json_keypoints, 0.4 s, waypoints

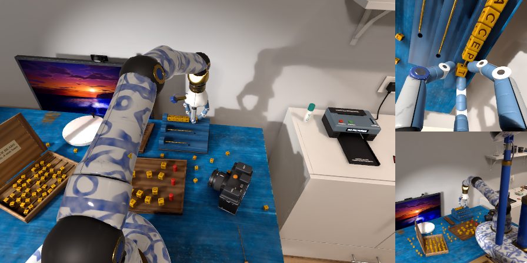R 689 -121 97, 8 4 -100, 99 -12 7, 23, tips 0 -19 146, 17 11 146, -16 10 146. Base. Camera -78 -167 731, 73 3 -68, 7 -100 3
{"arm": {"points": [679.9, -125.0, 217.1, 667.9, -118.2, 95.9, 710.7, -123.4, 99.1], "thumb": [0.0, -19.0, 146.2], "index": [17.5, 10.8, 146.2], "middle": [-16.4, 10.0, 146.4]}, "base": [0.0, 0.0, 0.000]}

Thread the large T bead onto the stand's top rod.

{"arm": {"points": [676.0, -160.4, 215.8, 664.6, -120.5, 101.1, 707.0, -126.7, 102.8], "thumb": [0.0, -20.0, 146.2], "index": [18.9, 10.0, 146.2], "middle": [-17.4, 10.0, 146.4]}, "base": [-0.1, 0.0, 0.000]}
